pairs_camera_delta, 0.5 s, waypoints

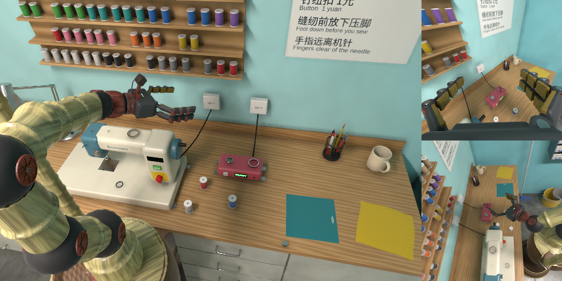R -90 -132 996, 80 -12 58, 52 60 -60, 132. Camera 1126, -5 -70 -71

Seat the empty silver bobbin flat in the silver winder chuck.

position x=+22 y=+27 z=+6 rotation rx=-0.7 ry=-0.7 rz=+1.4 grip=-40
